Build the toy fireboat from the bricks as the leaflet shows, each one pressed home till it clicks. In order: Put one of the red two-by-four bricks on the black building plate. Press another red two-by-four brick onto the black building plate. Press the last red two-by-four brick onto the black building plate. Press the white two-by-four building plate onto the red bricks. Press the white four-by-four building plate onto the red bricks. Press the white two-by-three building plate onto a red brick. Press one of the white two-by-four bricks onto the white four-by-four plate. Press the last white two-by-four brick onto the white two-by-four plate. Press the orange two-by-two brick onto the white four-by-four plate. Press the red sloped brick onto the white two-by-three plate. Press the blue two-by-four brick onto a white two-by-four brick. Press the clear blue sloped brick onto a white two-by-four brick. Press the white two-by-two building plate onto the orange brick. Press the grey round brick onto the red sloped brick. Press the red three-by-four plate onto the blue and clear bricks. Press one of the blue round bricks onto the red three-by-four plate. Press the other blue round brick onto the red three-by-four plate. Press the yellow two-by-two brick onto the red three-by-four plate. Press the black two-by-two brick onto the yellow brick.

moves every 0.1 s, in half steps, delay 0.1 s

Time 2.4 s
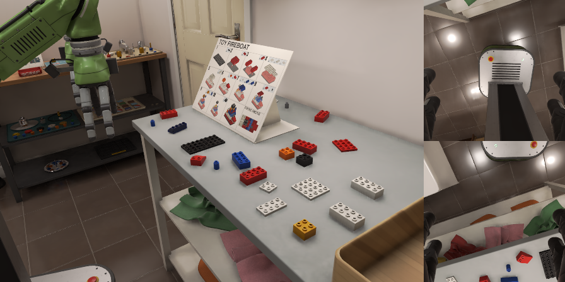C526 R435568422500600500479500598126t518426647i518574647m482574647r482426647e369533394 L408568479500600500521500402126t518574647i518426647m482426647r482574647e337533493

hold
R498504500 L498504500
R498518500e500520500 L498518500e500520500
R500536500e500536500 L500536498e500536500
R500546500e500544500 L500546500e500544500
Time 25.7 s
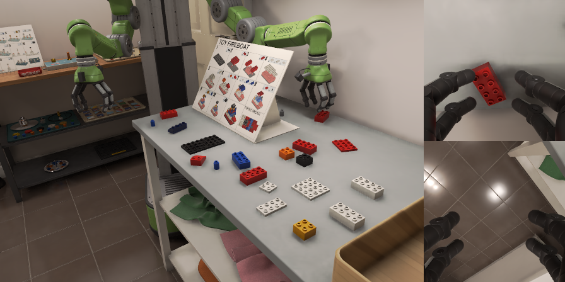C526 R390596527498600492598500481076t518454646i518546646m482546646r482454646e400556606 L587605521507600505452499588043t518530647i518471646m482471646r482529646e537546581

L512500496496458501500
L506498499498466500500
L502498500498476500500
hold
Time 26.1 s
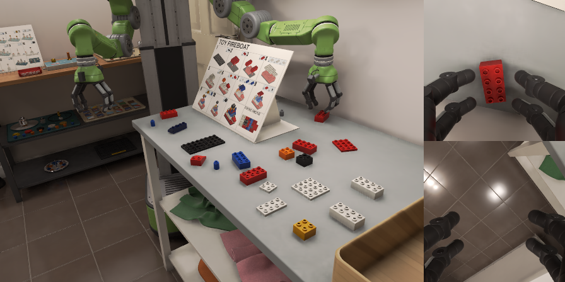C526 R390596527498600492598500481076t518454646i518546646m482546646r482454646e400556606 L590605519505600506428499569043t518530647i518471646m482471646r482529646e541541578

hold
hold
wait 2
L496496503
hold
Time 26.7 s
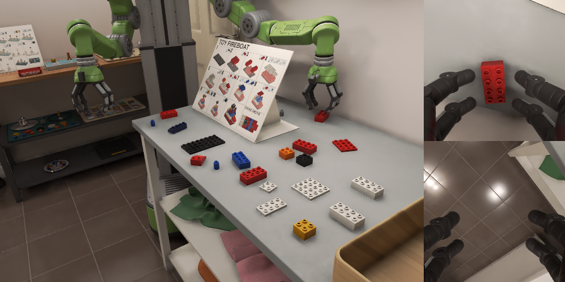C526 R390596527498600492598500481076t518454646i518546646m482546646r482454646e400556606 L590605519504600505426500568043t518530647i518471646m482471646r482529646e541540578

hold
hold
L503506506
L508516511
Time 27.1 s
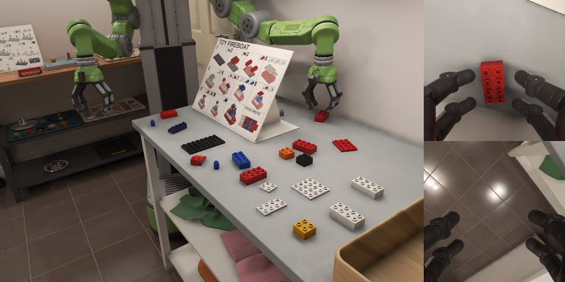C526 R390596527498600492598500481076t518454646i518546646m482546646r482454646e400556606 L590605519505600505426500568043t518530647i518471646m482471646r482529646e541541578

L506522509
L501524504
L498522502
L498516502t500497500i500502500m500502500r500498500
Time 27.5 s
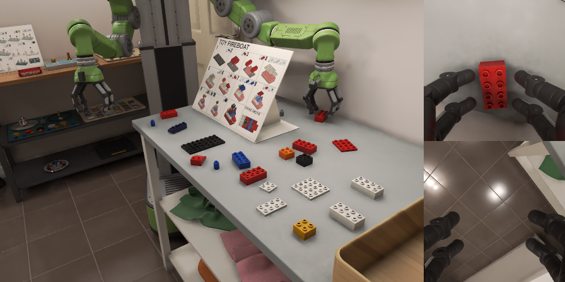C526 R390596527498600492598500481076t518454646i518546646m482546646r482454646e400556606 L591611520504600505426499568043t518530647i518471646m482471646r482529646e542541579

L498508502t500491500i500508500m500508500r500492500
L498506502t500494500i500505500m500505500r500495500
Lt500493498i500510498m500510498r500490498
Lt500498500i500501500m500501500r500499500
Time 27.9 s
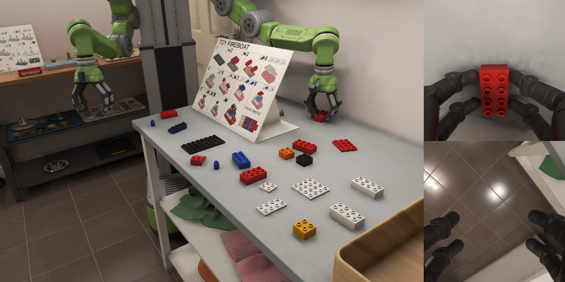C526 R390596527498600492598500481076t518454646i518546646m482546646r482454646e400556606 L591613520504600505426500568031t518523647i518476646m482476646r482524646e542540578

Lt500500501i500499501
Lt500491498i500512497m500512497r500488497
Lt500481493i500526490m500526490r500474490
Lt500475488i500535483m500534483r500466483
Lt500477489i500533484m500533484r500467484
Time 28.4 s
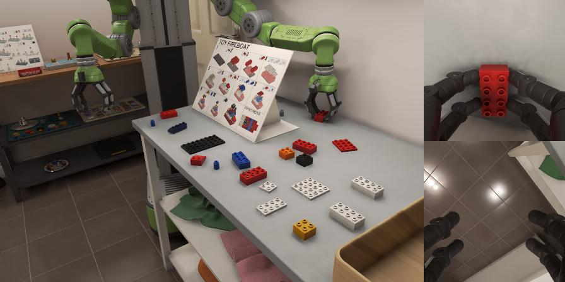C526 R390596527498600492598500481076t518454646i518546646m482546646r482454646e400556606 L591613520504600505426500568026t518520646i518478646m482479646r482521646e542540578

L498496502m500532485r500469485
L498490502m500532484r500469485
L496480503
L496468503
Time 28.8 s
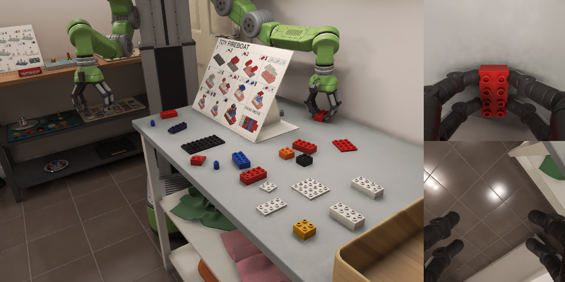C526 R390596527498600492598500481076t518454646i518546646m482546646r482454646e400556606 L591612520504600505426500568025t518520646i518478646m482479646r482520645e542540578

L499458504
L498460502
L496470503
L496482503
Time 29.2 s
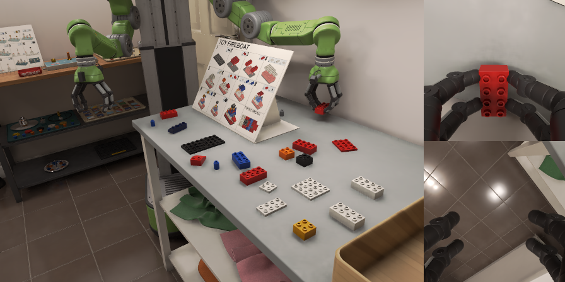C526 R390596527498600492598500481076t518454646i518546646m482546646r482454646e400556606 L591605520505600505426500568025t518520646i518478646m482479646r482520645e542541579

hold
L498498502
hold
L496498503
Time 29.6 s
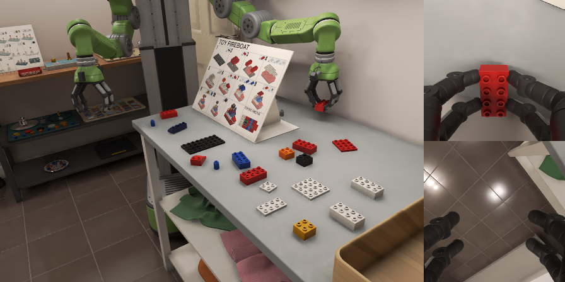C526 R390596527498600492598500481076t518454646i518546646m482546646r482454646e400556606 L591603520504600505426500568025t518520646i518478646m482479646r482520645e542541579

L487494506500512500500
L474490512500526500500
L463488522500540500500
L456490531500548500500
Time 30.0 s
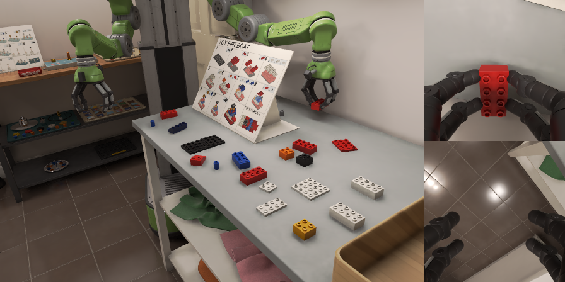C526 R390596527498600492598500481076t518454646i518546646m482546646r482454646e400556606 L588602522505600504436500577025t518520646i518478646m482479646r482520645e539544581

L455492537500550500500
L456494541502552500500
L459494545502552500500
L459496547502552502500
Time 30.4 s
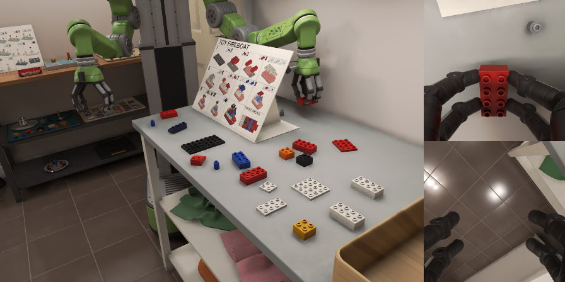C526 R390596527498600492598500481076t518454646i518546646m482546646r482454646e400556606 L578600530507600501470501595025t518519646i518478646m482479646r482520645e532555589

L459496549502552502500
L460496551502552500500
L460498553502552500500
L458498557502550502500
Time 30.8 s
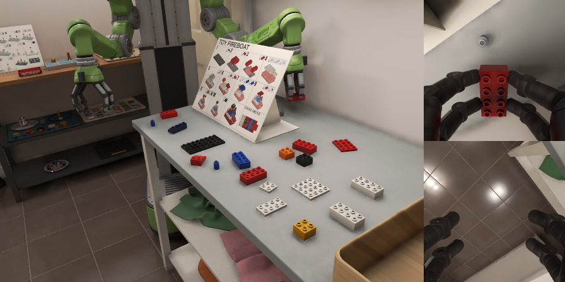C526 R390596527498600492598500481076t518454646i518546646m482546646r482454646e400556606 L570600541508600499510501600025t518519646i518478646m482479646r482520645e524561600

L457498562502550502500
L455498564502552502500
L453500564502548502500
L454500566502544502500
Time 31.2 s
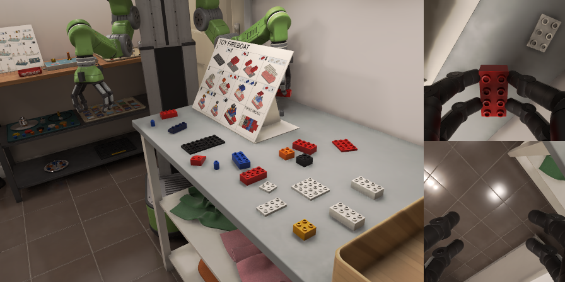C526 R390596527498600492598500481076t518454646i518546646m482546646r482454646e400556606 L560599554507600496547500589025t518519646i518478646m482479646r482520645e515565613

L459500561502534500500
L467500550502524500500
Re500502500 L480502529502512502500e480490527
L494502511
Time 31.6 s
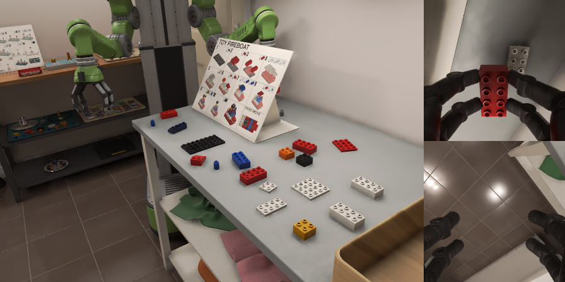C526 R390596527498600492598500481076t518454646i518546646m482546646r482454646e400556605 L552599566506600495565500576025t518519646i518478646m482479646r482520645e506566625

hold
hold
hold
hold
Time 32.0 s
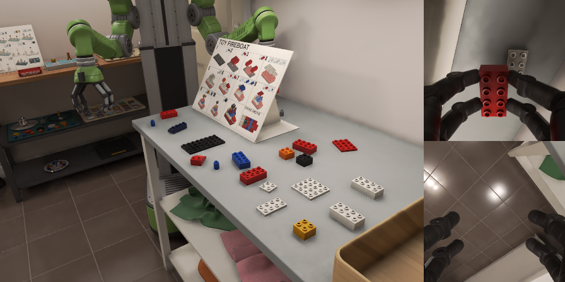C526 R390596527498600492598500481076t518454646i518546646m482546646r482454646e399556605 L552599566505600496566500575025t518519646i518478646m482479646r482520645e506564626

B499496504
B496486518
B493472535
B491459550
